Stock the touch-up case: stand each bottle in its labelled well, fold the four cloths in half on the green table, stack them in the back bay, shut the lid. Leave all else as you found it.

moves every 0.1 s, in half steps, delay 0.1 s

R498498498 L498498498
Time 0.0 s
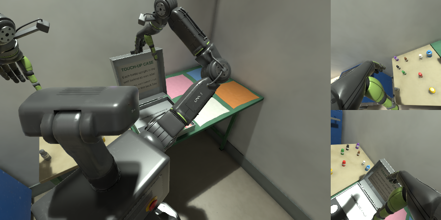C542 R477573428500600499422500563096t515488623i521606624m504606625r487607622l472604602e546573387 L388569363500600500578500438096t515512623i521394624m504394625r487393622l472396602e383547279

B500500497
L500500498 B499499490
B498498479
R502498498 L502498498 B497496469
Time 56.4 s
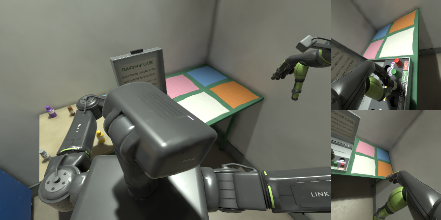C542 R599573364499600499501501600096t515488623i521606624m504606625r487607622l472604602e610573284 L507650394502600504467505406013t515471624i523441625m506445625r490457556l478458551e421606374

Lt501489497
Lt501490498
hold
hold
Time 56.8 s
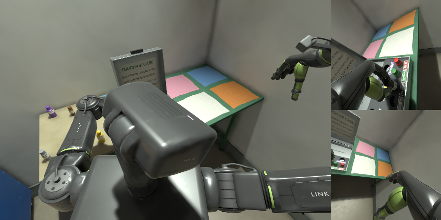C542 R599573364499600499501501600096t515488623i521606624m504606625r487607622l472604602e610573284 L507651394502600504467504406013t514471624i523441625m506445625r490457556l478458551e421607374

L498504498e502492500
L498512500e500496500
L498514500e500506500
L498514498500500500500e504514502
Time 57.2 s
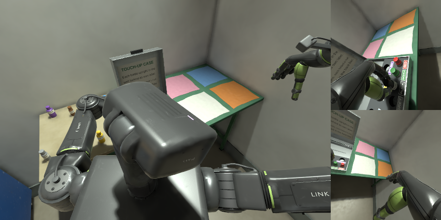C542 R599573364499600499501501600096t515488623i521606624m504606625r487607622l472604602e610573284 L507652394502600504467505406013t514471624i523441625m506445625r490457556l478458551e421606374

L498514498e502514500
L498512500e502508502
Le502508502
L498500500
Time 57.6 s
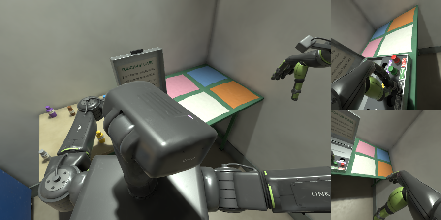C542 R599573364499600499501501600096t515488623i521606624m504606625r487607622l472604602e611573284 L507656394501600504467504406013t514471624i523442625m506445625r490457556l478458551e421609374

hold
L498500498t501489497
Lt501491497i499507497
Lt500497499i500502499m500501500
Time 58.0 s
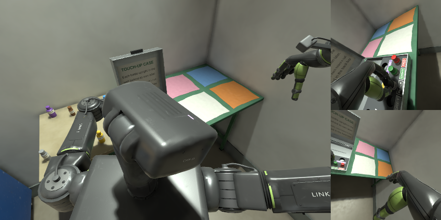C542 R599573364499600500501500600096t515488623i521606624m504606625r487607622l472604602e611573284 L507656394502600504467505406013t514471624i523442625m506445625r490457556l478458551e421609374

Lt500501500i500499500m500499500
Lt500503500i500497500m500497500
Lt500505500i500495500m500494500
Lt501510500i500488500m500483500r500502503l500502504
Lt501506500i500490500m500486500r500501503l500501503
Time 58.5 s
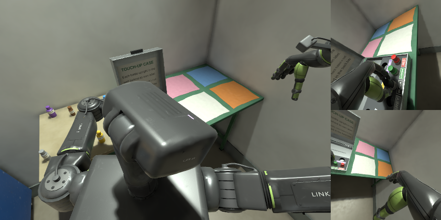C542 R599573364499600499501501600096t515488623i521606624m504606625r487607622l472604602e611573284 L507656394501600504467504406019t514474624i523438625m506442625r490457556l478458551e421609374

Lt501501500r500502507l501502506
Li500499500m500498500r500501503l501501504
Lr500500502l500500503
Lr500500502l500500502
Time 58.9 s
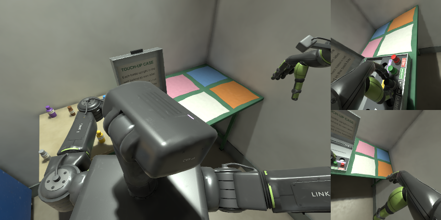C542 R599573364499600499501501600096t515488623i521606624m504606625r487607622l472604602e611573284 L507656394502600504467504406035t515479624i523429625m506429625r490459562l479461556e421609374

hold
L498496500
L498486500r500500502l501500501
L498474498l501500501
L498464498
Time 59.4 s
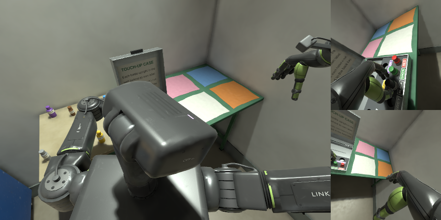C542 R599573364499600499501501600096t515488623i521606624m504606625r487607622l472604602e611573284 L507654394502600504467504406034t515478624i523429625m506429625r490459564l479461559e421609374

L500460498r500501501
L500462500
L498470498
L498480498
